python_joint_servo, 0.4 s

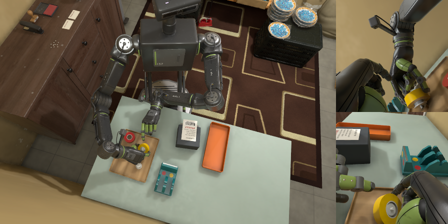R joints 59 29 -37 66 92 -89 -19, 539 -149 37, -42 30 -86, 60 80 -1, 35, tips 14 12 124, 15 78 125, 7 45 62, -10 43 56, -22 42 50. L joints 88 0 -115 110 -9 -95 97, 478 -127 80, 81 -8 -58, -51 39 -77, 49, tips 15 -3 124, 15 -90 125, 6 -44 74, -10 -41 66, -21 -39 60. Torso joints 310. Base. Camera 750 -68 1065, -38 5 -93, 5 100 4
right.servo_j([1.031, 0.513, -0.638, 1.148, 1.602, -1.561, -0.338])
right.gripper.move(0.035)
right.move_thumb(0.014, 0.012, 0.124)
right.move_index(0.015, 0.078, 0.125)
right.move_middle(0.007, 0.045, 0.062)
right.move_ring(-0.010, 0.043, 0.056)
right.move_little(-0.022, 0.042, 0.050)
left.servo_j([1.538, -0.001, -2.004, 1.926, -0.153, -1.659, 1.692])
left.gripper.move(0.049)
left.move_thumb(0.015, -0.003, 0.124)
left.move_index(0.015, -0.090, 0.125)
left.move_middle(0.006, -0.044, 0.074)
left.move_ring(-0.010, -0.041, 0.066)
left.move_little(-0.021, -0.039, 0.060)
torso.move(0.310)
base.move(0.000, 0.000, 0.000)

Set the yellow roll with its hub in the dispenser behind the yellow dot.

right.gripper.move(0.019)
right.move_thumb(0.015, 0.033, 0.121)
right.move_index(0.017, 0.057, 0.121)
right.move_ring(-0.011, 0.042, 0.056)
right.move_little(-0.021, 0.041, 0.051)
left.servo_j([1.503, -0.009, -2.023, 1.848, -0.196, -1.620, 1.721])
left.gripper.move(0.037)
left.move_thumb(0.015, -0.011, 0.124)
left.move_index(0.015, -0.079, 0.125)
left.move_little(-0.021, -0.039, 0.059)
